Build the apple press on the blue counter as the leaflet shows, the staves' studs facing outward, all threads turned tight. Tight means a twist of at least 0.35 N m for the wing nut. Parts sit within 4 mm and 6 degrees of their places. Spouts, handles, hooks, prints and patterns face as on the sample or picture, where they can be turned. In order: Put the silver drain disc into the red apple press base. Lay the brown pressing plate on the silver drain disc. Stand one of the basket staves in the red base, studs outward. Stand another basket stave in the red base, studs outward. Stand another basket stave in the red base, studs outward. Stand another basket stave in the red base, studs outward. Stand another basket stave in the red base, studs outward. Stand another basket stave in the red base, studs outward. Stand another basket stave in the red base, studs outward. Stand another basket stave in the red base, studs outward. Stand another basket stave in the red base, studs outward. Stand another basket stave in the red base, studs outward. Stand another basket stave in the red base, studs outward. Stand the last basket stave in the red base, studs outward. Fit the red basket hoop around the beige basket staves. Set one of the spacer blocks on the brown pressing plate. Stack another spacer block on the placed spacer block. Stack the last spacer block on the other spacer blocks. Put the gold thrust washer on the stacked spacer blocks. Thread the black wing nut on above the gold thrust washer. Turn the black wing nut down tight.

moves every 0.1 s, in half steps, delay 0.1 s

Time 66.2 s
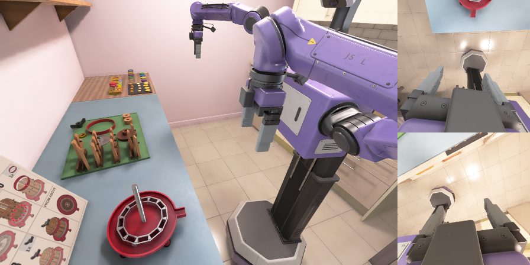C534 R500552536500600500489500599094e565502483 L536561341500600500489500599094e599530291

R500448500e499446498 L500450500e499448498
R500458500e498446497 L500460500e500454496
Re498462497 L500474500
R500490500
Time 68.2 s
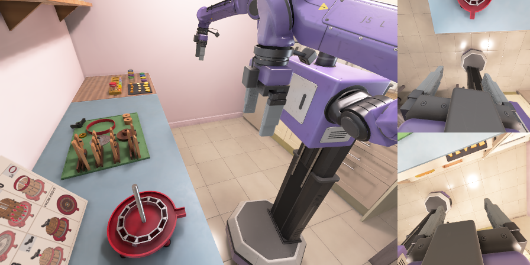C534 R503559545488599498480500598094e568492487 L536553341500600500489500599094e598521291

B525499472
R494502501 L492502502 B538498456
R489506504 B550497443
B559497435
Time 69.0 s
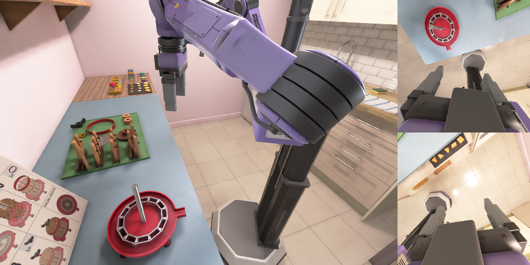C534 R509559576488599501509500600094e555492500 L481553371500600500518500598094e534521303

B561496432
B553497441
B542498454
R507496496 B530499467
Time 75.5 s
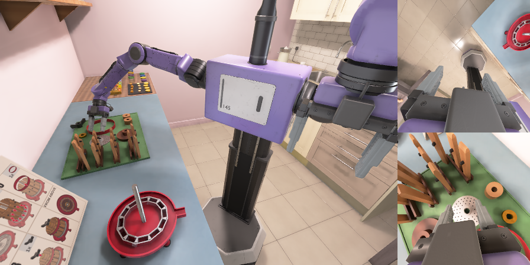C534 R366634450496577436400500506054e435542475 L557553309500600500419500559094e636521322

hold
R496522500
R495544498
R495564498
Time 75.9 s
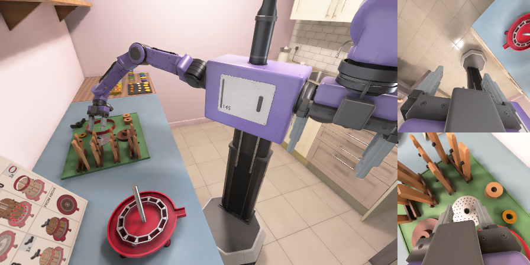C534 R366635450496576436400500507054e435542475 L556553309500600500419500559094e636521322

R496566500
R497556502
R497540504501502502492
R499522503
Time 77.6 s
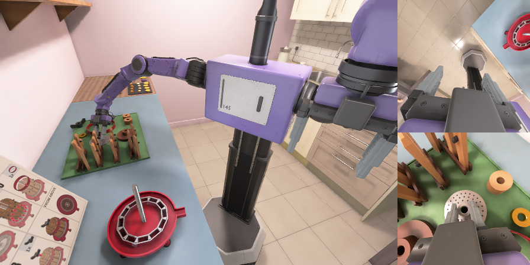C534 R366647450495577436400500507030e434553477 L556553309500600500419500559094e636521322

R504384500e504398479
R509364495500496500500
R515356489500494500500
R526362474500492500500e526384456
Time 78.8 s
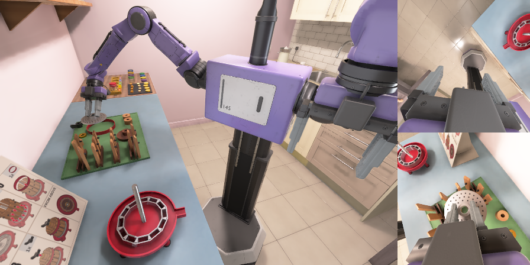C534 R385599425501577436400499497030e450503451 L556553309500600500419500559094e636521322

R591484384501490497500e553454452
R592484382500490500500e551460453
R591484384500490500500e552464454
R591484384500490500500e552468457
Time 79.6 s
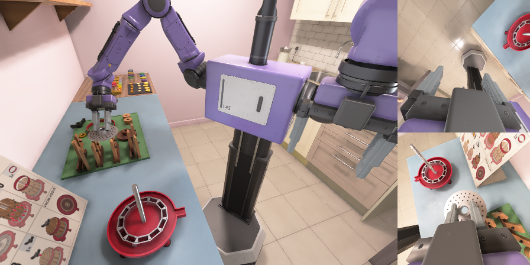C534 R413594390508577436401500488030e466492438 L556553309500600500419500559094e636521322

R588482388500492500500e547486462
R588482388500492500500e547488462
R587482386499492498500e545492461
R589482385499490498500e545496461
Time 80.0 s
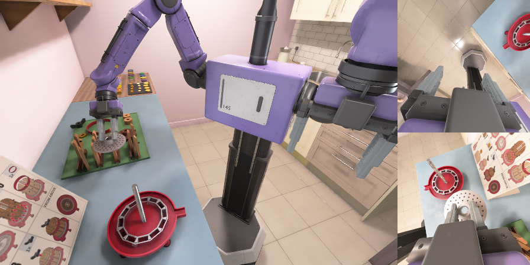C534 R429591369511577437402500483030e476489430 L556553309500600500419500559094e636521322

R589482385497490499500e544500459
R588482388498490501500e544502459
R588482388498492501500e543504458
R588486388499492498500e530508460
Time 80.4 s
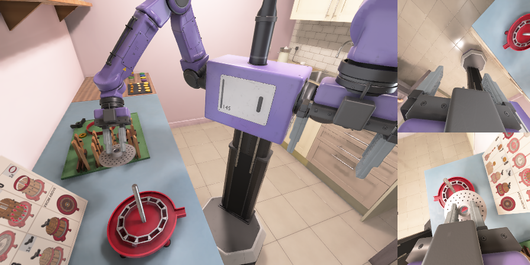C534 R442589352514577438402500478030e482489424 L556553309500600500419500559094e636521322

R587494386499492498500
R571512407
R547532437497494499500
R523534468
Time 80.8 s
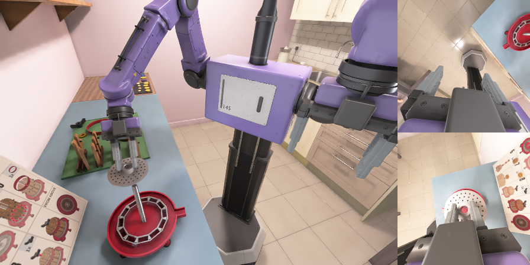C534 R456588334517577439404500473030e487491417 L557553309500600500419500559094e636521322

R508522489
R499508498500500500500
hold
hold
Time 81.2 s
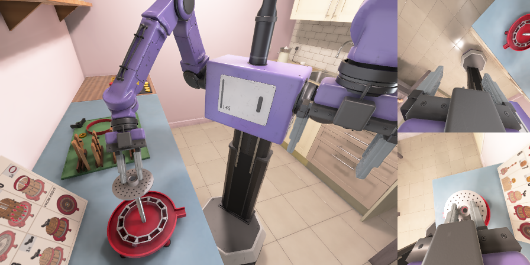C534 R459593330518576438404500472030e485493414 L556553309500600500419500559094e636521322

hold
R502504499
R502512499
R502518499
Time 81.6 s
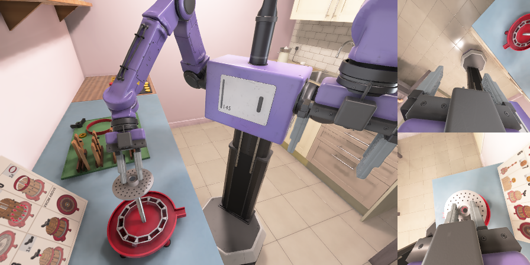C534 R459593330518577438404500472030e485493414 L557553309500600500419500559094e636521322

R502524499
R500540500e479516482
R500560500e466524476
R501578502e456534470
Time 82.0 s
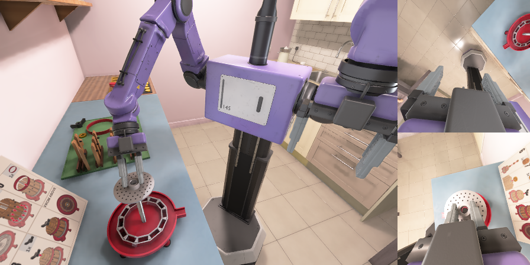C534 R459598330518577439404500472030e481496411 L557553309500600500419500559094e636521322

R500582500e449540471
R500584500e450544473
R500582500e452548472
R501582502e454550471
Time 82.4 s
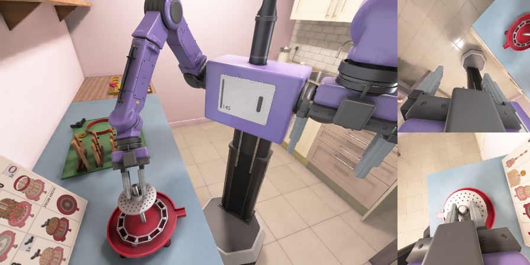C534 R459612330518577438404500472030e473503406 L556553309500600500419500559094e636521322

R501582502e460552470
R501584502e463554468
R500582500
R501582502
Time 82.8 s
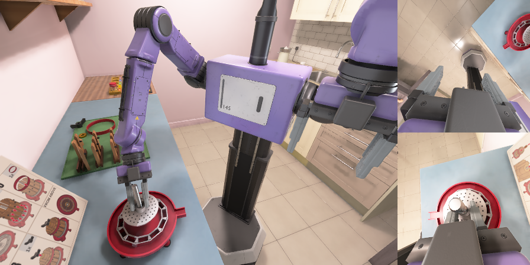C534 R459624330518577438404500472030e468510402 L556553309500600500419500559094e636521322

R500578500
R501560502
R500538500
hold
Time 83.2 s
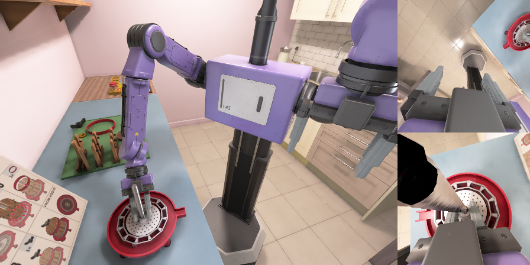C534 R459638330518577438404500472030e463520396 L556553309500600500419500559094e636521322

hold
hold
hold
hold
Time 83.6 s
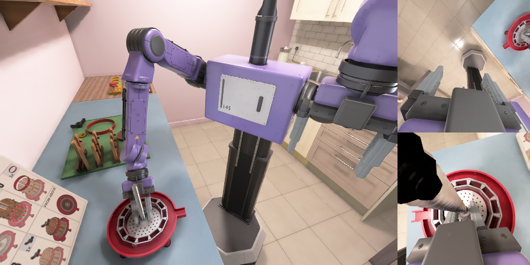C534 R459639330518577438404500472030e463521396 L557553309500600500419500559094e636521322

R500500500500500500515
hold
hold
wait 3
R498474508
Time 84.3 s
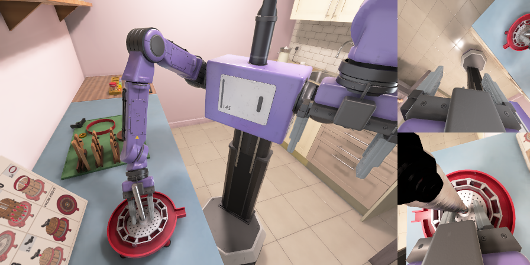C534 R459639330518577438404500472045e463521396 L556553309500600500419500559094e636521322

R492450518500504500500
R477436552500506500500
R463442585500510500521
R449454614500512500500
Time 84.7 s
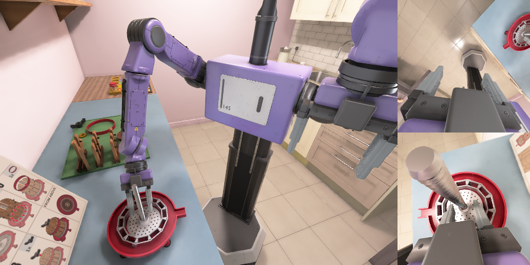C534 R456631336516577438403500475056e463513403 L557553309500600500419500559094e636521322

R445464625500512500500
R442472629500514500500e484458573
R442474629500512500500e486462572
R442474629500514500500e490466572
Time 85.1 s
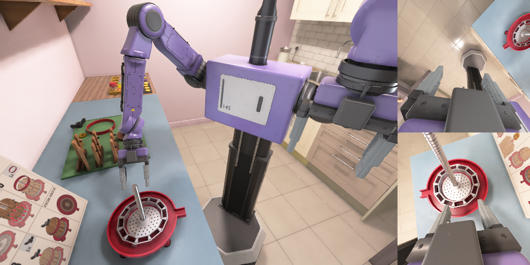C534 R447625357511576436402499483066e460505415 L556553309500600500419500559094e636521322

R442474629502512499500e492468571
R443474631502514499500e495472569
R443474631502512499500e500474564
R440474630500514500500e503478558
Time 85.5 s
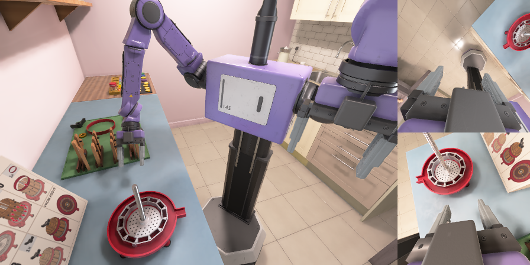C534 R438621375507577436401500489066e459501424 L557553309500600500419500559094e636521322

R440474630500514500500e504482553
R440474630500514500500e504486548
R440472630500512500500e502488545
R440474630502512499500e499492539
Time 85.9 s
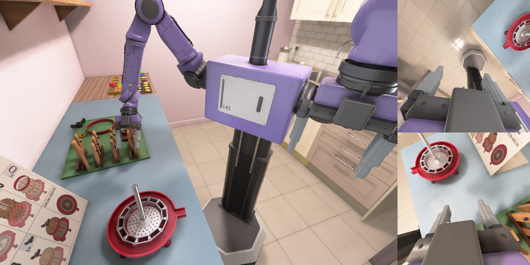C534 R429617397502576435400500497066e460497434 L556553309500600500419500559094e636521322

R440474630502512499500e496496534
R441474632502514499500e490504515
R440472633501514502500e485508513
R440474633501514502500e481512520
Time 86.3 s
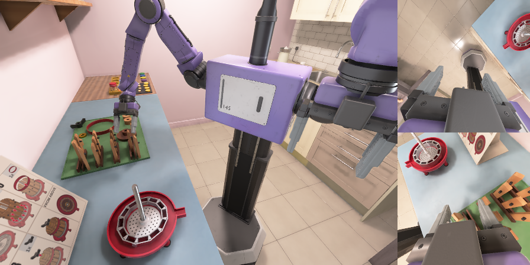C534 R418612421497576435400500505066e458497440 L556553309500600500419500559094e636521322

R439476631501514502500e476516534
R440484633502514499500e466528529
R441494632502512499500e457534534
R443518626502512499500e448548546
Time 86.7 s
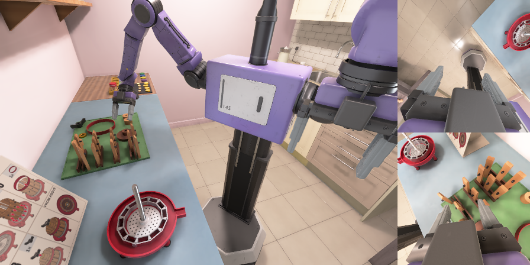C534 R408608443492576436401500513066e453501445 L557553309500600500419500559094e636521322

R446544616500512500500e444558564
R457580595500514500500e440572568
R467604572501514502500e442580565
R479606544501512502500e452574550
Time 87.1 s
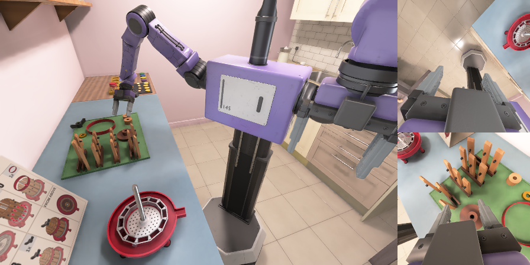C534 R401618460488576437402501519066e444511456 L556553309500600500419500559094e636521322

R488590523501510502500
R495556507
hold
hold
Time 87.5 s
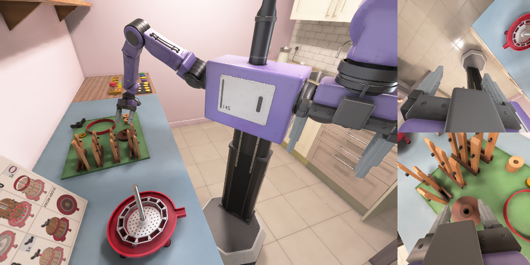C534 R399630463485576437403500524066e439520461 L556553309500600500419500559094e636521322

hold
hold
hold
R500522500
R498542501
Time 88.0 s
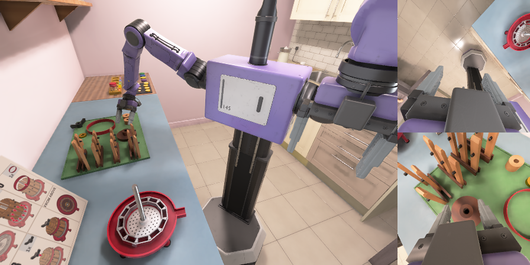C534 R399630463485576437403500524066e439520461 L556553309500600500419500559094e636521322

R498562501
R497564499502502499500
R498556501
R500540500502502499492
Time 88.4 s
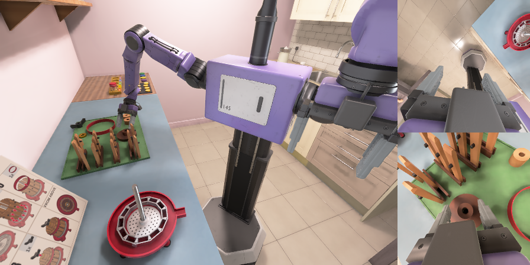C534 R399640463485577438403500524066e436527465 L556553309500600500419500559094e636521322

R500524500
R502512499
hold
hold
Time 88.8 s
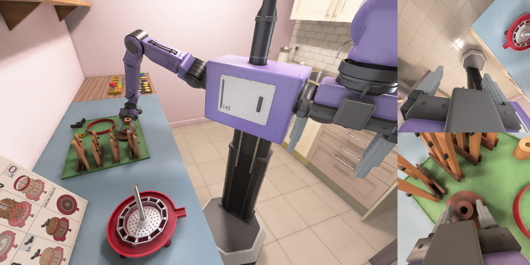C534 R399644463485577438403500524058e436529466 L557553309500600500419500559094e636521322

hold
R500500500500500500460
R500500500500500500460
R500500500500500500460
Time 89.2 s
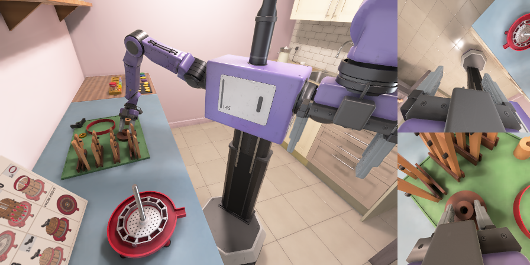C534 R399644462485577438403500525040e436529466 L556553309500600500419500559094e636521322

R500500500500500500490
R500500500500500500490
R500500500500500500490
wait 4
R500472500
R502442499
R502404499500498500500e523432459
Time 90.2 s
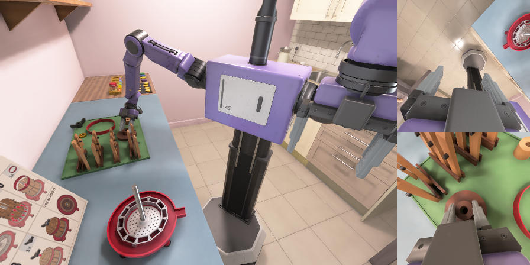C534 R398641463484577438403500525040e437527465 L556553309500600500419500559094e636521322

R505380497e533420452
R507366492500496500500e541414447
R510364481498494501500e551414448
R516370463498492501500
